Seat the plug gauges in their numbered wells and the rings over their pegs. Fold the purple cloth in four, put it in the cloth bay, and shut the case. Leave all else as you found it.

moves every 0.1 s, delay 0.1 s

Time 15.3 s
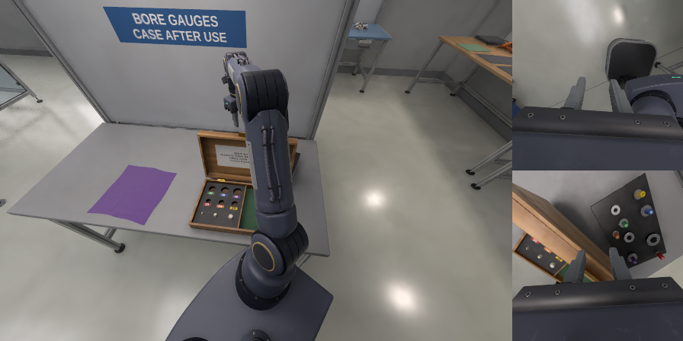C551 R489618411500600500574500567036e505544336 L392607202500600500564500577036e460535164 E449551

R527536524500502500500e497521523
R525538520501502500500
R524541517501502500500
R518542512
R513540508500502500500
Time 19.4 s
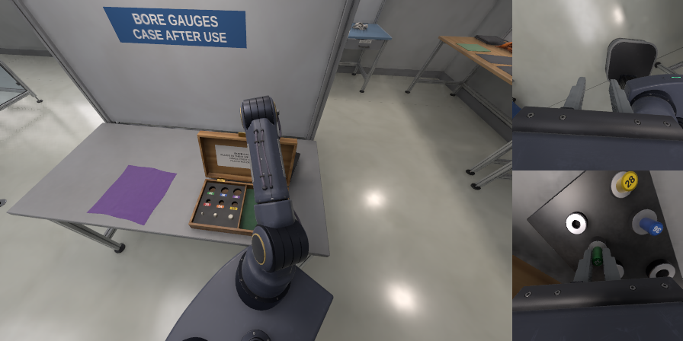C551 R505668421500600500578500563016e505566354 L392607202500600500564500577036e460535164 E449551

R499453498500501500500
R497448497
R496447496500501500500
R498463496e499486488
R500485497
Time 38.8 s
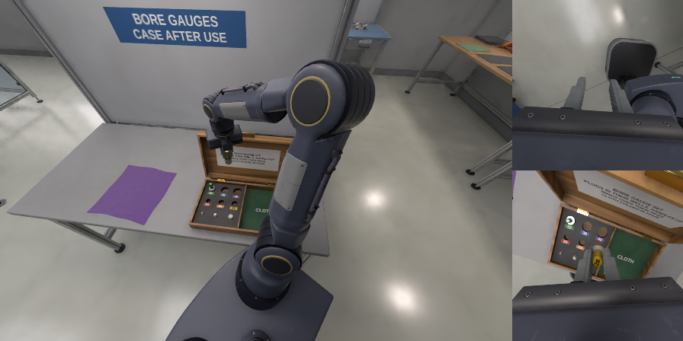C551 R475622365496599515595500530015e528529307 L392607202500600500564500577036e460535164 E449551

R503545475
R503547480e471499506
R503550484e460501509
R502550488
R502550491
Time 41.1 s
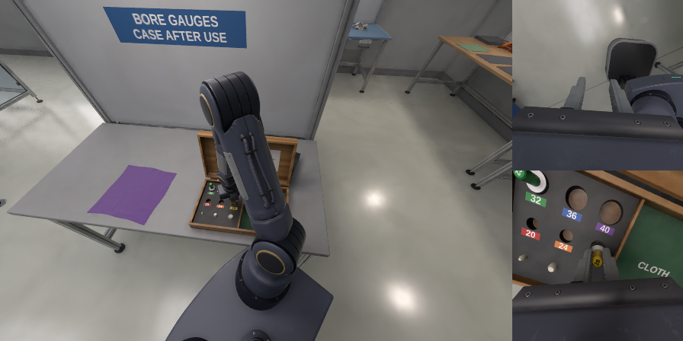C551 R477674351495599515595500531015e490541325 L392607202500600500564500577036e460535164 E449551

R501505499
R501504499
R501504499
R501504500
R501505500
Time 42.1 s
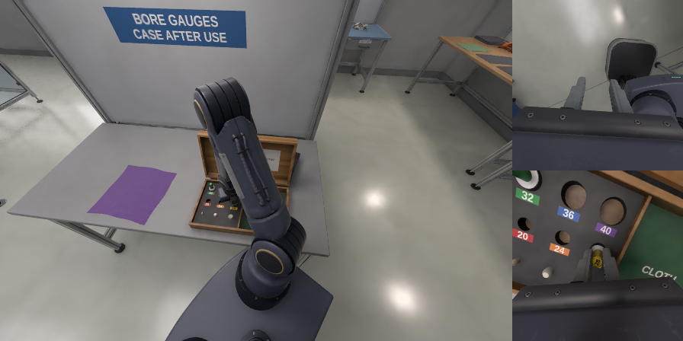C551 R477681351496599515595500531015e485546329 L392607202500600500564500577036e460535164 E449551

hold
R501499499
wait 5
R501499500500500500511
hold
hold
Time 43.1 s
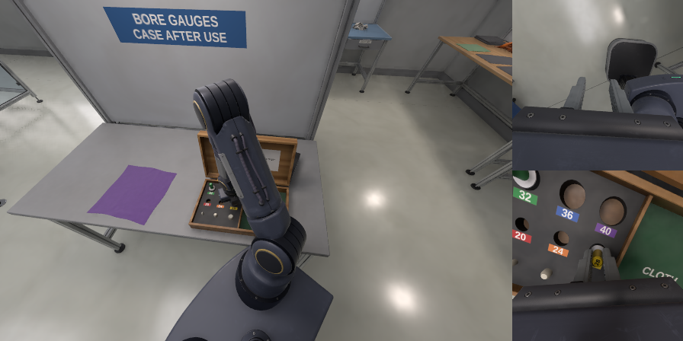C551 R477681351496599514595500531021e485546329 L392607202500600500564500577036e460535164 E449551

hold
R500498499
R501491499
R502481500
R503468502499500500500
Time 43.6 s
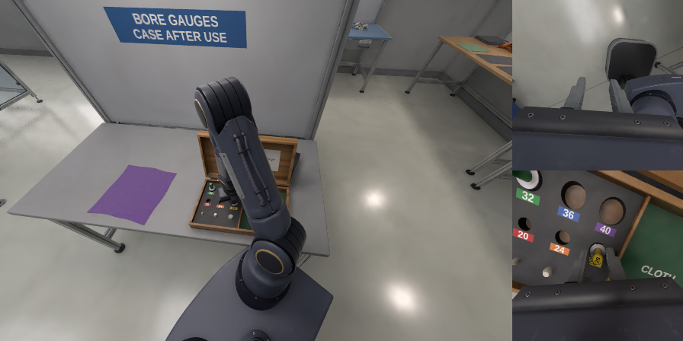C551 R478677351496599514595500531026e489543327 L392607202500600500564500577036e460535164 E449551

R505457503
R508453504499500500500
R510451506499500499500
R513451510499500499500
R515452512498500499500
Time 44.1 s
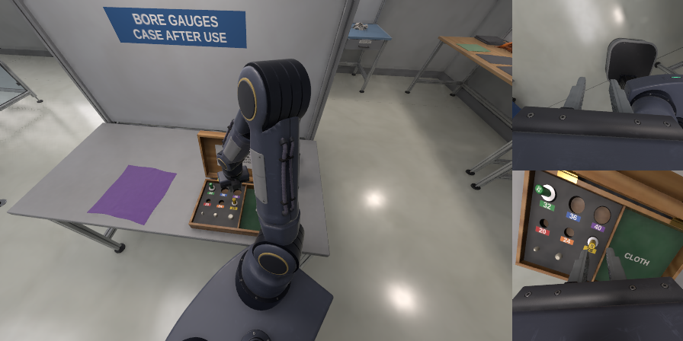C551 R482651354496599513595500531026e515530312 L392607202500600500564500577036e460535165 E449551

R518455515
R520456518499500499500
R523457521499500499500
R525461524498500499500
R526466528
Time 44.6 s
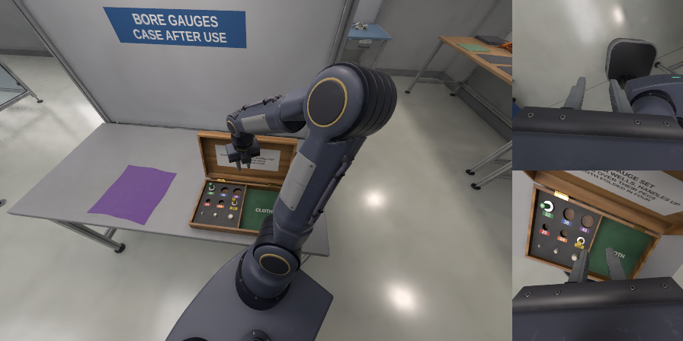C551 R493628364497599509595500531026e536530305 L392607202500600500564500577036e460535165 E449551

R527469532499500499510
R528475535498500499500
R527481538
R526487542499500499500
R525493544499500499500
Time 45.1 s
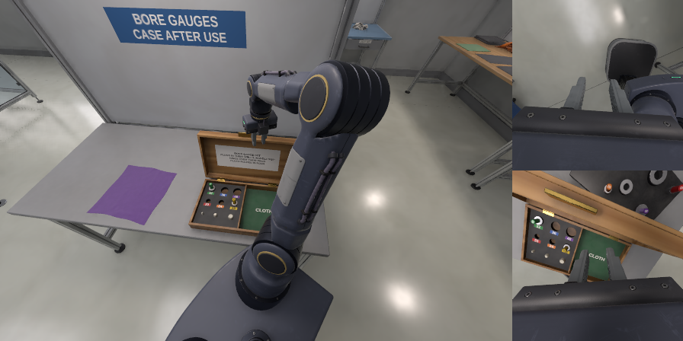C551 R508615384497600506595500531036e527530309 L392607202500600500564500577036e460535165 E449551

R522501545499500499500
R519508546
R515515546499500499500
R511520544
R506526543499500500500
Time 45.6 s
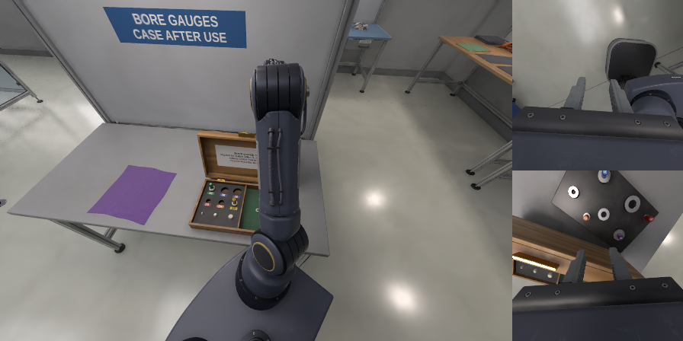C551 R517619407499600503595500532036e512537327 L392607202500600500564500577036e460535164 E449551

R503529541
R500533538500500499500
R496535535500500499500
R493537533499500500500
R492538530
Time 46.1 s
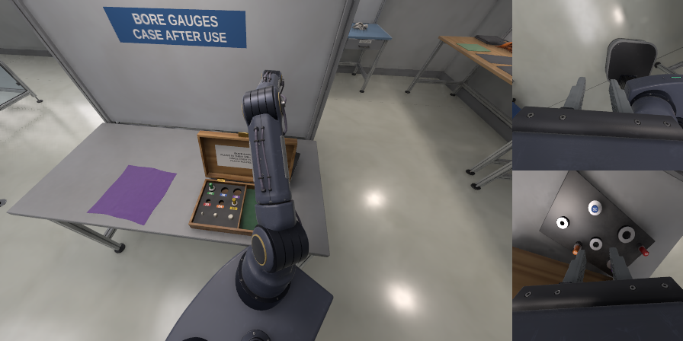C551 R517639430499600500595500532036e507565354 L392607202500600500564500577036e460535164 E449551

R490539525500500500500
R490537520500500499500
R493528512
R496519505
R498508502
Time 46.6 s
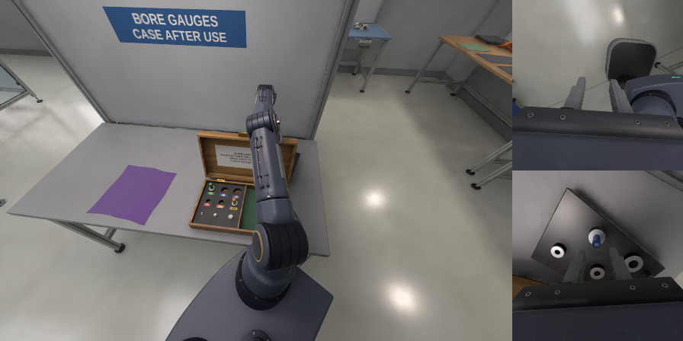C551 R513657439500600499595500532036e507584362 L392607202500600500564500577036e460535164 E449551

hold
hold
hold
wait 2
R500498498
hold
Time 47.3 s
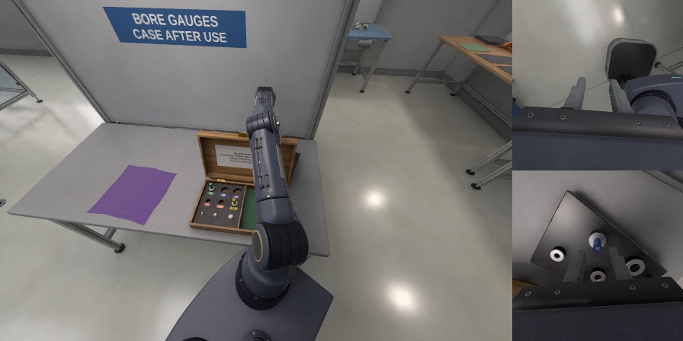C551 R512658440500600500595500532036e507586363 L392607202500600500564500577036e460535164 E449551

hold
hold
R501507498
R501515498500501501500
R500520499
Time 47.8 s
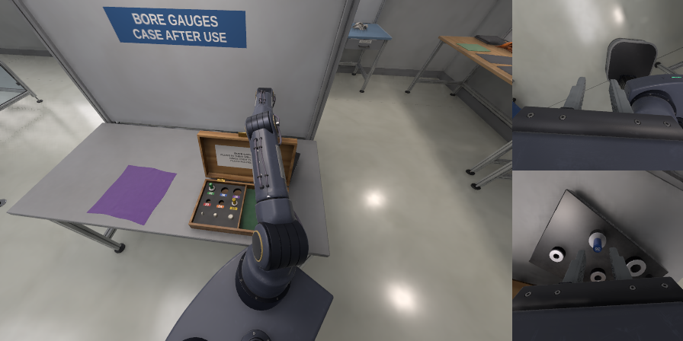C551 R512662440500600500595500532036e507587363 L392607202500600500564500577036e460535164 E449551

R500521499
R500519499
R501514499
R501508499
hold
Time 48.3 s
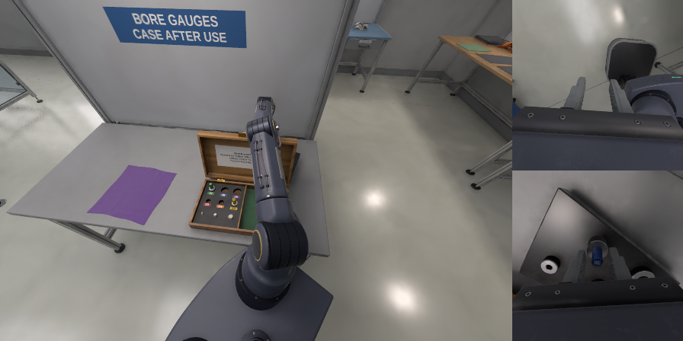C551 R513671440500600500595501531036e507591365 L392607202500600500564500577036e460535164 E449551

hold
R500498499500500500464
hold
hold
hold
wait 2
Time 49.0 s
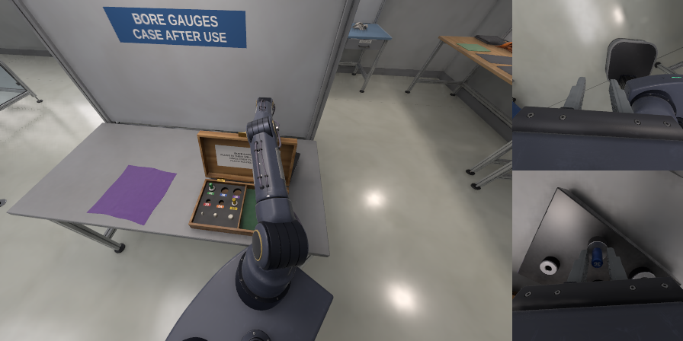C551 R512671440500600499595501531015e507592365 L392607202500600500564500577036e460535164 E449551

hold
hold
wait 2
R499490498
R497480497
R493467493
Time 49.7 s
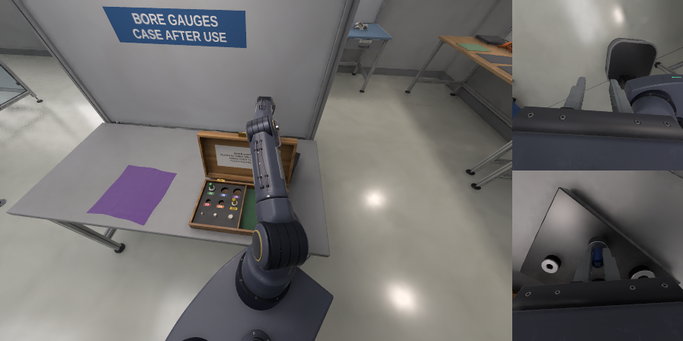C551 R512667439499600499595501531016e507589364 L392607202500600500564500577036e460535164 E449551

R489457490e487468487
R485453486e485465485
R482453483e488464483
R480454481
R479455480500499500500
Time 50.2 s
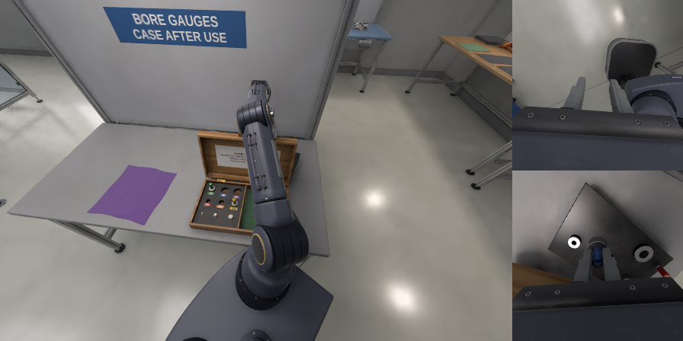C551 R505646433499600500595501531016e502573358 L392607202500600500564500577036e460535164 E449551

R479456478
R478457476
R478460475
R477460473
R477463472
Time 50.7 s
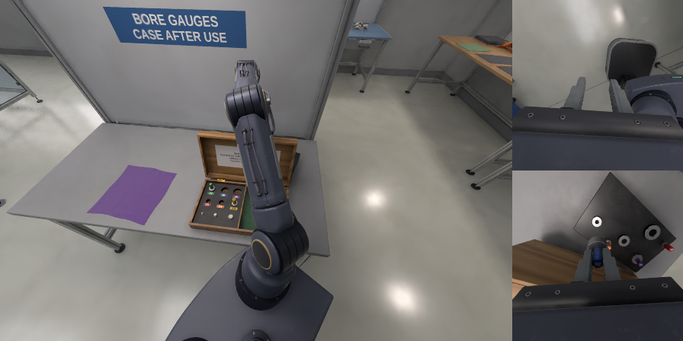C551 R491621419500600500595500532016e497552342 L392607202500600500564500577036e460535164 E449551

R477465470
R475468466
R475472463
R476479461
R476487459e502481468
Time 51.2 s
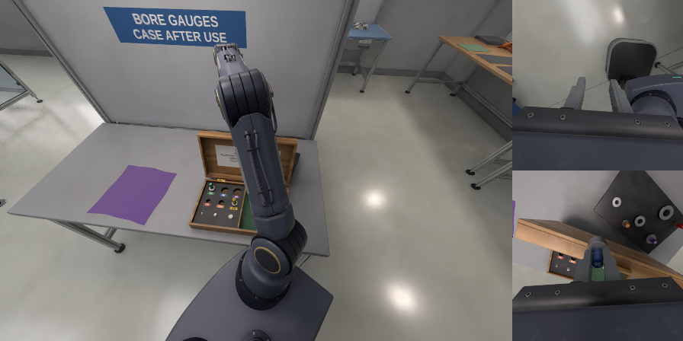C551 R479607403500600500595500532016e497541329 L392607202500600500564500577036e460535164 E449551

R477499456
R480512458
R484525462500499500500
R488534467
R492540473
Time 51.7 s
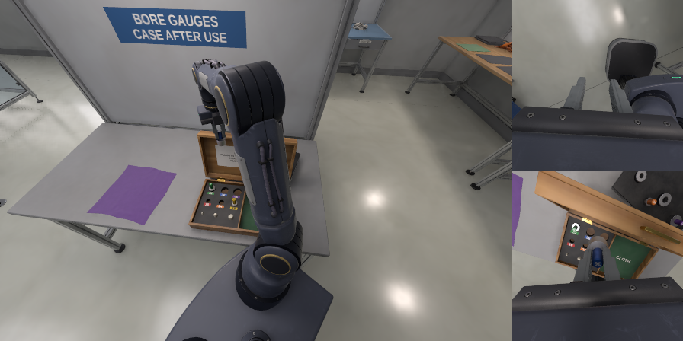C551 R467615380500600500594500533016e500532313 L392607202500600500564500577036e460535164 E449551

R494544479
R496547483
R498548487
R499548489
R500548491
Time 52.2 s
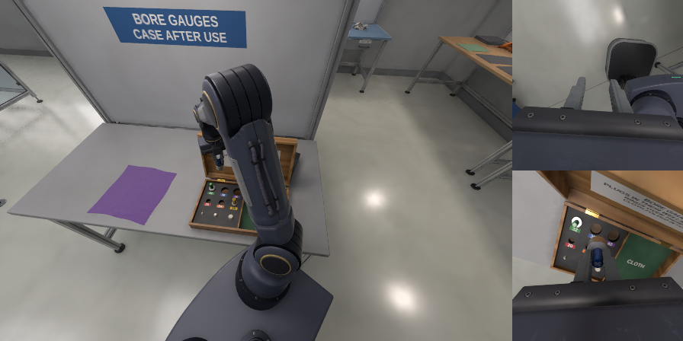C551 R464642371500600500594500533016e493535316 L392607202500600500564500577036e460535164 E449551

R500549493
R500548495
R501547496
R501541498
R501532499
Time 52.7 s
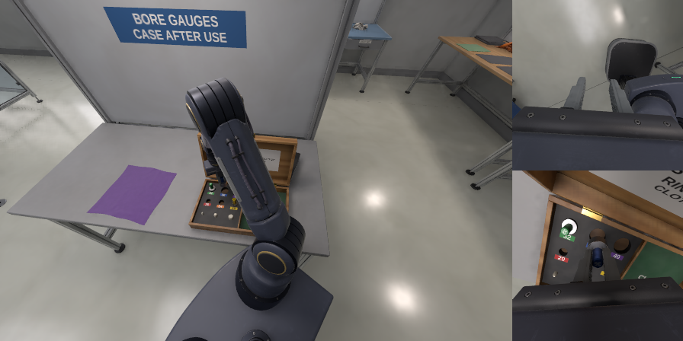C551 R464669369500600500594500533016e482546327 L392607202500600500564500577036e460535164 E449551

R501520499
R501508499
R501501499
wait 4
R501499500
hold
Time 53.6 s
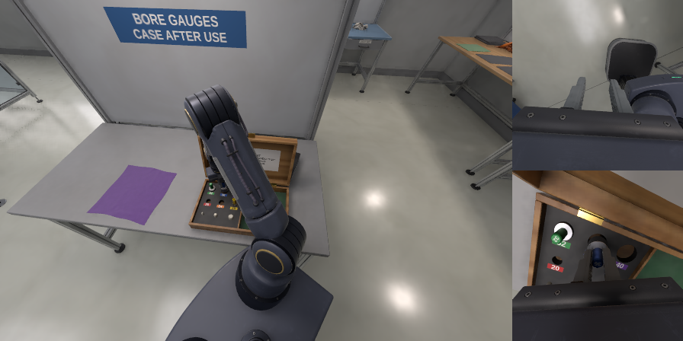C551 R464675369500600500594500533016e480550330 L392607202500600500564500577036e460535164 E449551

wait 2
R500500500
R500502500
R500503499
R501504499
R501504499
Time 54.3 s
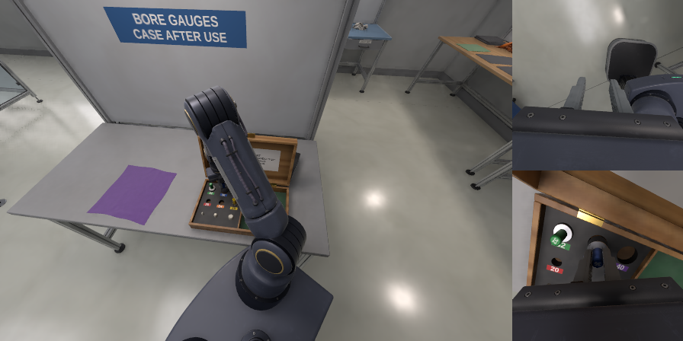C551 R464676369500600500594500533016e479551331 L392607202500600500564500577036e460535164 E449551

R501504500
R501504500
R501504500
R501503499
R500503499
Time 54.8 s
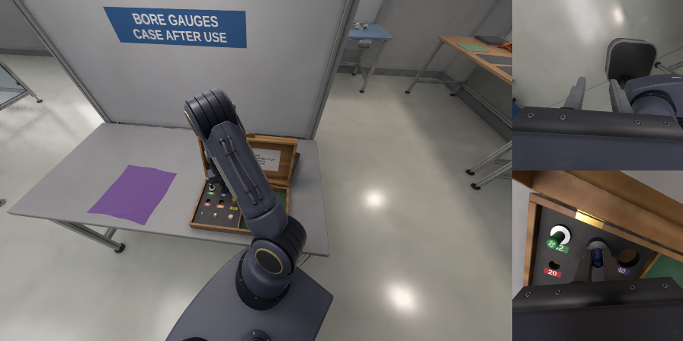C551 R464679369500600500594500533016e478553333 L392607202500600500564500577036e460535164 E449551

R500504499
R500504500
R501503500
hold
R501499500
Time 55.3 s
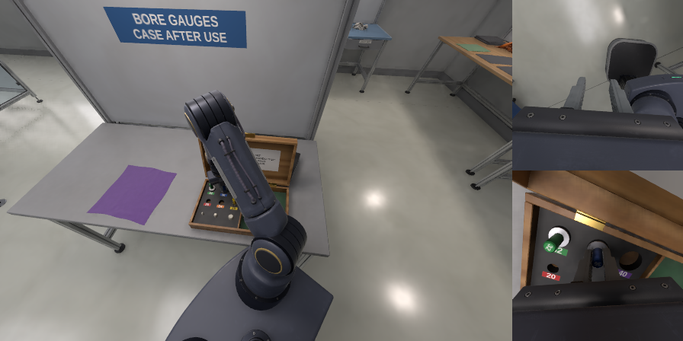C551 R464681369500600500594500533016e478554334 L392607202500600500564500577036e460535164 E449551

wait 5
R501499499500500500510
hold
hold
R501499500501499500500
hold
R501493499500500500500
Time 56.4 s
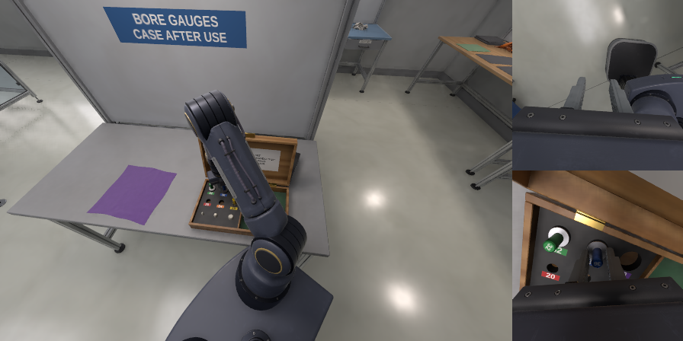C551 R464681369500600501594500534026e478554334 L392607202500600500564500577036e460535164 E449551

R502484499
R502471500
R503460500
R506453501
R508449502
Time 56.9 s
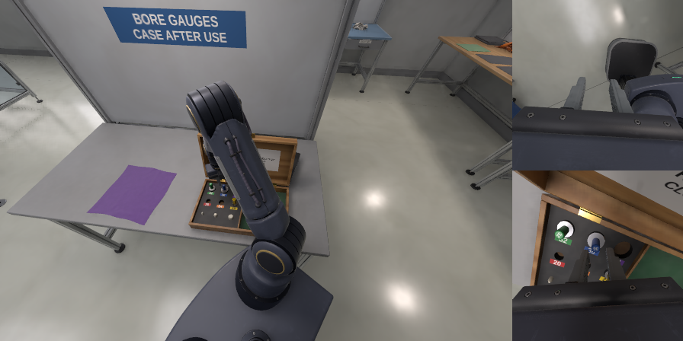C551 R465664369500600501594500533026e485543325 L392607202500600500564500577036e460535164 E449551

R511451504
R515450506
R519451507500500499500
R523453508
R526457510
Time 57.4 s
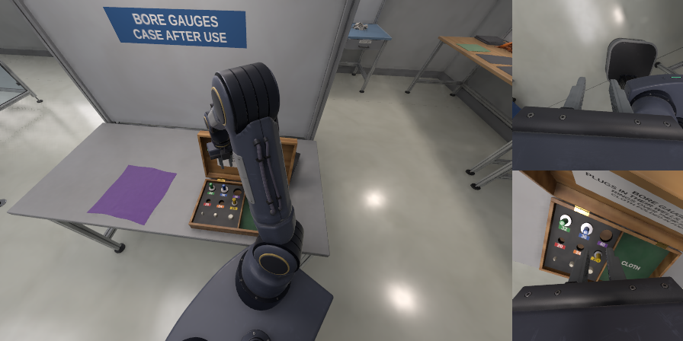C551 R472640372500600501594500534026e498534317 L392607202500600500564500577036e460535165 E449551

R530459512
R534464514
R538467516500500500510
R541472518
R542477520
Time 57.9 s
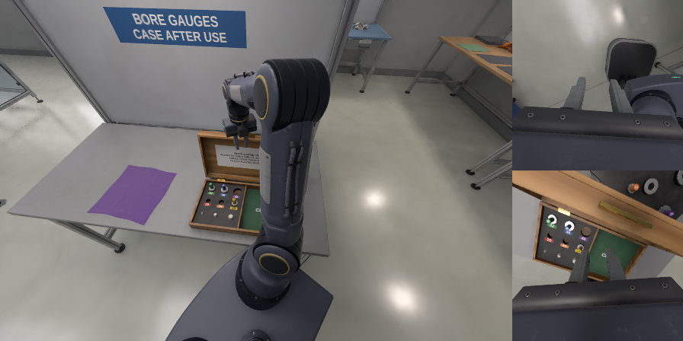C551 R490619380500600501594500534026e515530312 L392607202500600500564500577036e460535164 E449551

R544484522
R544490523
R545496524
R544502525e488509521
R544507526500500499500
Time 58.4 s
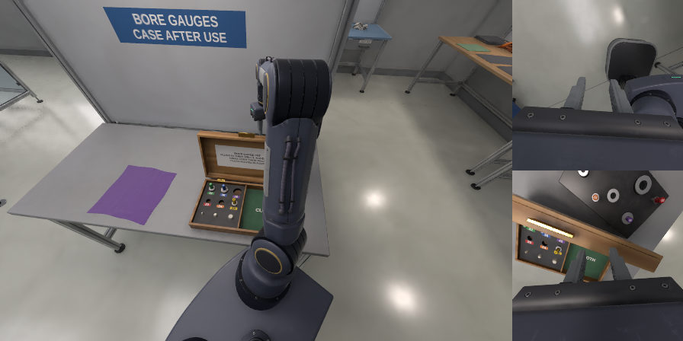C551 R517614394500600500594500534036e516533319 L392607202500600500564500577036e460535164 E449551

R543511526
R542516527
R538520527
R536525526
R533529525
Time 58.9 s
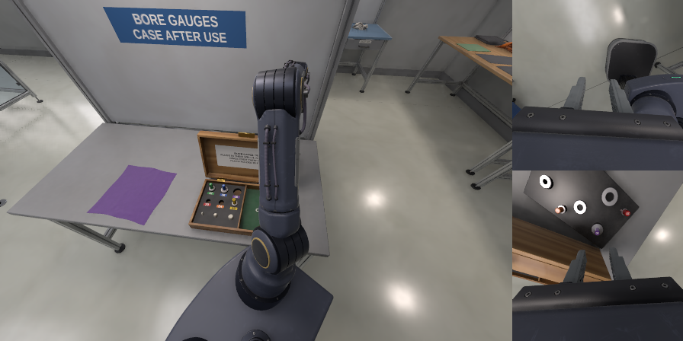C551 R539624409500600500594500534036e514545338 L392607202500600500564500577036e460535164 E449551

R529533524
R526536524
R521539521
R515540516
R508533510
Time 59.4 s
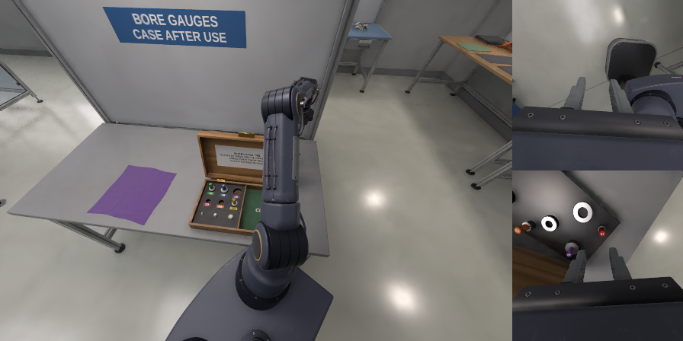C551 R552644421500600500594500534036e520563353 L392607202500600500564500577036e460535164 E449551

R503524505
R501512501
hold
R500499499
hold
hold
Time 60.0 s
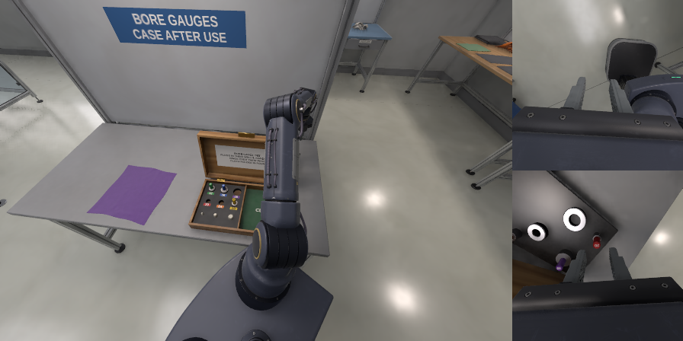C551 R553651422500600500594499534036e521567356 L392607202500600500564500577036e460535164 E449551

hold
hold
R499498498
hold
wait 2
R501507498
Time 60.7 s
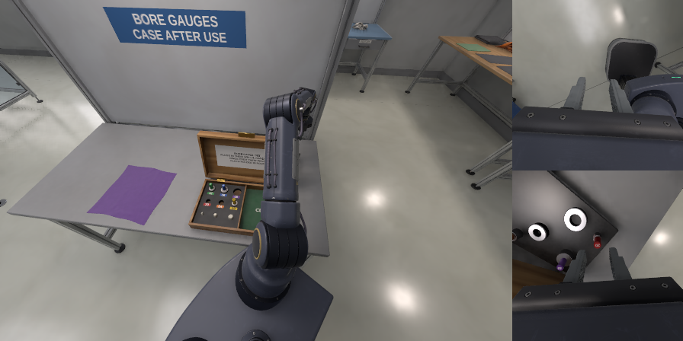C551 R553651422501600500594499534036e520567355 L392607202500600500564500577036e460535164 E449551

R502516496e498507504
R502523495e498509505
R501527495500500501500e500511506
R501527496
R501524497
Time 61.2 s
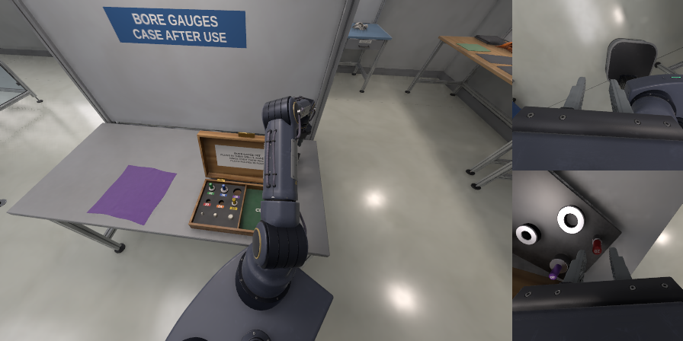C551 R554662421500600500594500533036e520570358 L392607202500600500564500577036e460535164 E449551

R500520499
R500515499
R500508499
hold
hold
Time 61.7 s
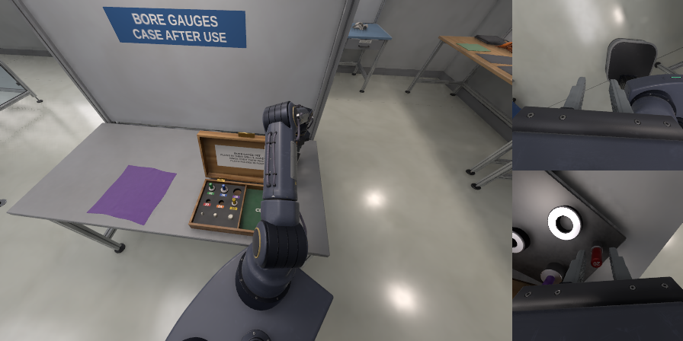C551 R554671420500600500594500534036e521575360 L392607202500600500564500577036e460535164 E449551

R500499499500500500465
hold
hold
hold
hold
hold
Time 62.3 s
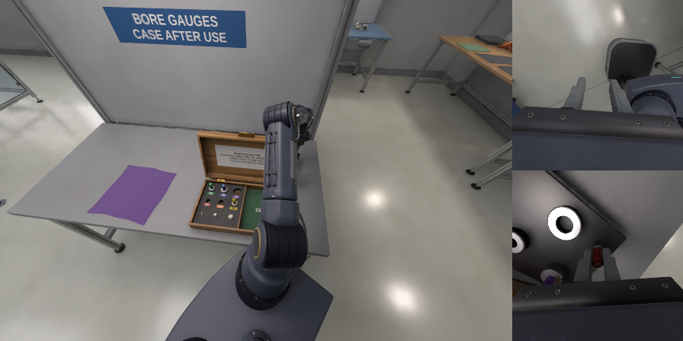C551 R554671420500600500594500534015e521575360 L392607202500600500564500577036e460535164 E449551

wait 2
R504493495
R510487489
R519484479
R527485469
R529488461
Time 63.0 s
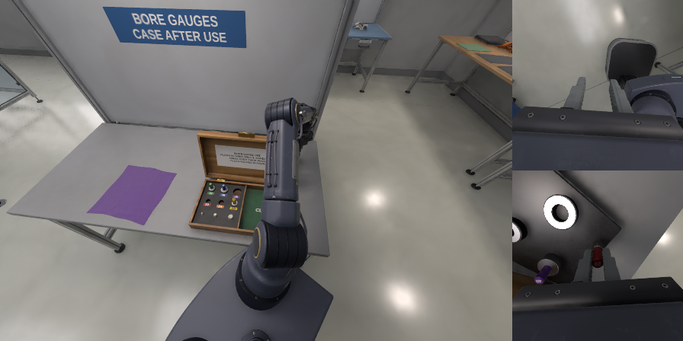C551 R558667416500600500594500534015e522570357 L392607202500600500564500577036e460535164 E449551

R526491458
R523492453
R517493451e505476481
R507494451
R497494450
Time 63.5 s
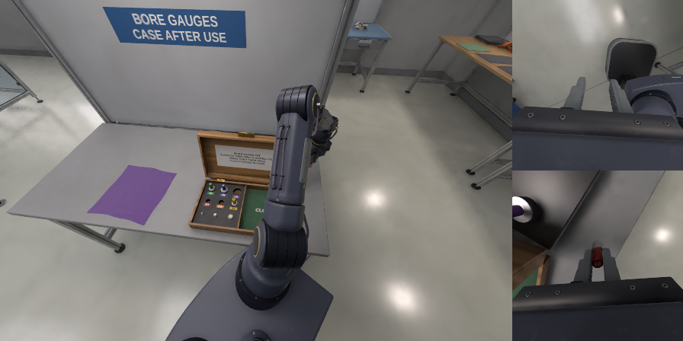C551 R572662390500600500594500534015e528554345 L392607202500600500564500577036e459535164 E449551

R485494452
R474494456
R465495464
R459495470499499500500
R455496476
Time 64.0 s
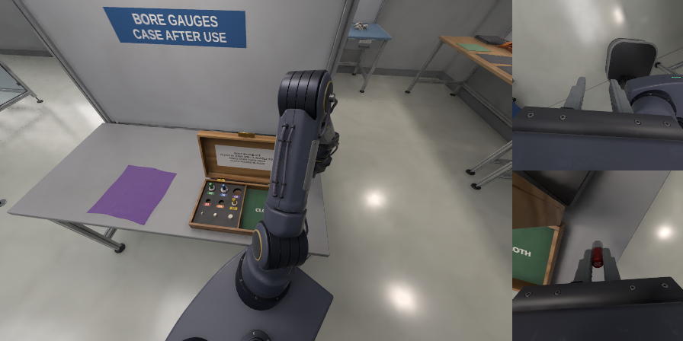C551 R561660368500600500594500534015e526541332 L392607202500600500564500577036e459535164 E449551

R453496480500500500500
R452497483e490487479
R450497485
R450498488
R449498490
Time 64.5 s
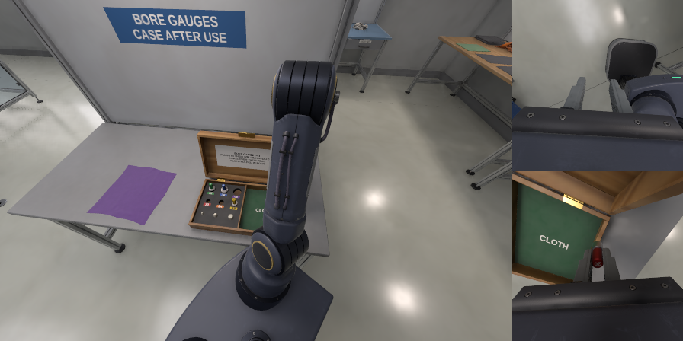C551 R533658357500600500594500534015e520532318 L392607202500600500564500577036e460535164 E449551

R449499492
R448499493500499500500
R449499495
R449500496
R448502497
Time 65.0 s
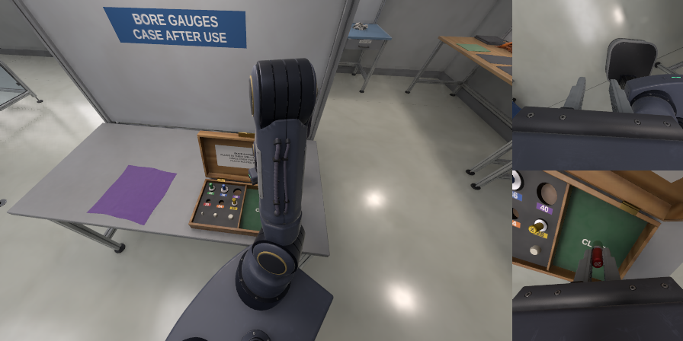C551 R504658354501600500594499535015e507531315 L392607202500600500564500577036e460535164 E449551

R448502498
R448503498e464507497
R448504499e463509496
R449506500e465511497
R451507501e467513499
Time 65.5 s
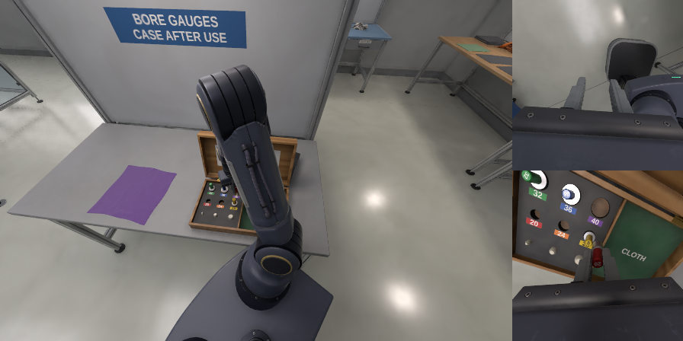C551 R476660353501600500594499535015e487536313 L392607202500600500564500577036e460535164 E449551

R451510502500499501500e466516500
R453514503
R457519503
R465523503
R478522502
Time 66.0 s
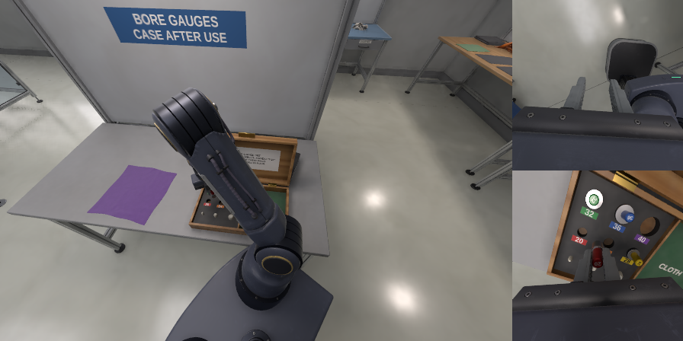C551 R452667354501600500593499536015e472544314 L392607202500600500564500577036e460535164 E449551

R489517501
R497508500
R501502500
hold
hold
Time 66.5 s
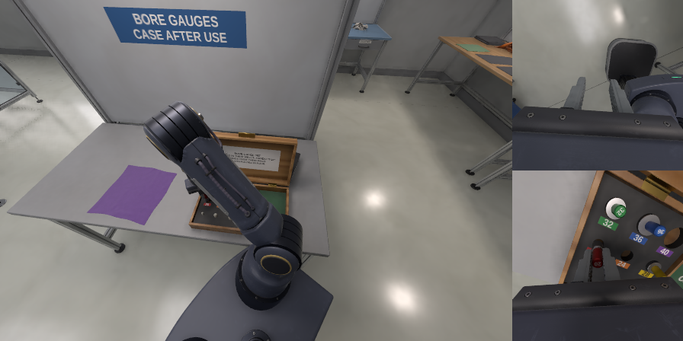C551 R446675355500600500593500536015e466551316 L392607202500600500564500577036e460535164 E449551

hold
hold
R502499500
R502499501
hold
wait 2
